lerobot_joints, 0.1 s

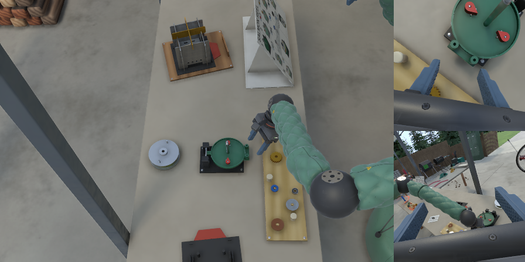R joints 34 26 -8 129 -103 65 -3, 687 -110 561, 44 89 -7, 89 -45 -12, 110. L joints 87 36 -116 98 57 -74 -61, 831 220 91, 32 32 -89, 71 -70 0, 62. Torso joints 860. Camera 589 1027 1484, 29 -48 -83, -92 -37 -10
{"right_j1.pos": 33.6, "right_j2.pos": 25.6, "right_j3.pos": -8.0, "right_j4.pos": 129.1, "right_j5.pos": -102.7, "right_j6.pos": 64.7, "right_j7.pos": -3.5, "right_grip.pos": 100, "left_j1.pos": 87.4, "left_j2.pos": 36.2, "left_j3.pos": -115.9, "left_j4.pos": 98.0, "left_j5.pos": 56.6, "left_j6.pos": -74.3, "left_j7.pos": -60.5, "left_grip.pos": 56, "t1.pos": 860.0}

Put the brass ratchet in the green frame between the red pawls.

{"right_j1.pos": 33.6, "right_j2.pos": 25.6, "right_j3.pos": -8.0, "right_j4.pos": 129.0, "right_j5.pos": -102.7, "right_j6.pos": 64.7, "right_j7.pos": -3.5, "right_grip.pos": 100, "left_j1.pos": 88.7, "left_j2.pos": 38.4, "left_j3.pos": -120.6, "left_j4.pos": 105.5, "left_j5.pos": 43.4, "left_j6.pos": -70.1, "left_j7.pos": -64.9, "left_grip.pos": 56, "t1.pos": 860.4}
